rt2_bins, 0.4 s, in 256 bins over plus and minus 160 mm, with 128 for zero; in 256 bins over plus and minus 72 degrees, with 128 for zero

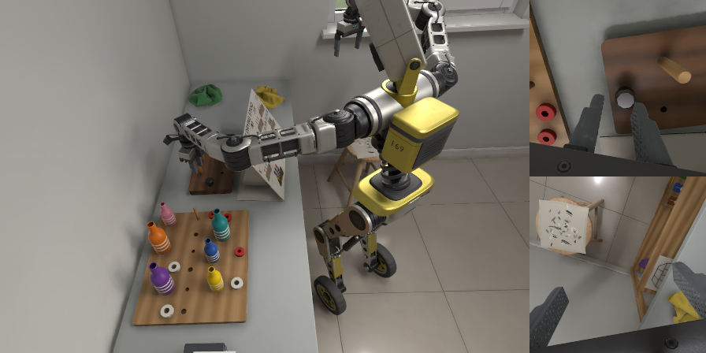R 498 -239 362, 0 0 -100, 0 100 0, 110. L 439 555 145, 0 0 -100, 61 -79 0, 30. Base. Camera -465 770 1003, 60 -34 -73, -54 -84 -5

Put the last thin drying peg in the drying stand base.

0 129 129 128 128 128 128 0 127 129 128 128 128 128 185 128 128 146
